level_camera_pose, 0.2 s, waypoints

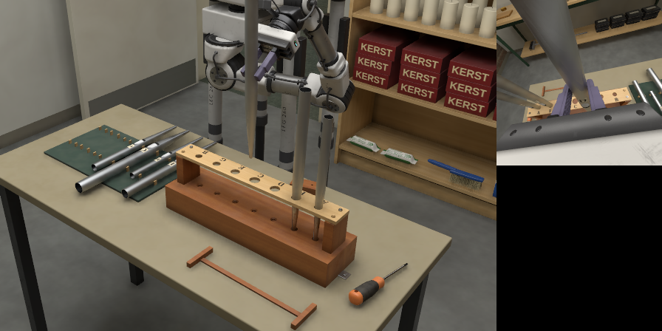R 17 534 1314, -51 56 -65, -79 -1 61, 29. Base. Camera 933, 1 51 86, 100 -1 0
R504633579449556435421499561029 B500500500

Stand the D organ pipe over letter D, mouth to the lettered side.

R513629565448553433421500561022
